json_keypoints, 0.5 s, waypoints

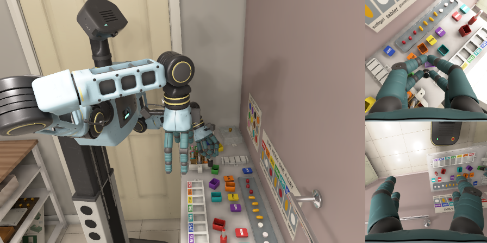R 364 -306 456, 0 0 -100, 0 100 0, 112, tips 19 -66 131, 19 66 131, -19 66 131, -19 -66 131. L 430 108 163, 46 -35 -82, -60 -80 0, 0, tips 18 9 130, 19 -4 131, -19 -12 131, -19 13 131. Base. Camera 468 -841 831, -15 87 -46, 99 14 -5
{"right": {"points": [364.5, -305.9, 575.7, 364.2, -371.4, 455.4, 364.4, -239.7, 455.9], "thumb": [18.6, -65.9, 131.2], "index": [18.6, 65.7, 131.2], "middle": [-18.6, 65.7, 131.2], "ring": [-18.6, -65.7, 131.2]}, "left": {"points": [374.8, 149.9, 261.1, 424.4, 100.3, 163.2, 436.4, 116.3, 163.2], "thumb": [18.5, 8.6, 130.5], "index": [18.6, -4.3, 130.6], "middle": [-18.6, -12.0, 130.6], "ring": [-18.6, 13.0, 130.9]}, "base": [0.0, 0.0, 0.000]}

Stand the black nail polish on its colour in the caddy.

{"right": {"points": [364.3, -304.9, 575.9, 364.0, -370.6, 455.8, 364.3, -238.9, 455.9]}, "left": {"points": [343.0, 277.0, 257.3, 391.2, 227.4, 158.7, 403.4, 243.2, 158.7], "thumb": [18.5, 6.2, 129.6], "index": [18.6, 0.2, 128.7], "middle": [-18.6, -7.1, 128.9], "ring": [-18.6, 8.2, 129.4]}, "base": [0.2, 0.0, 0.000]}
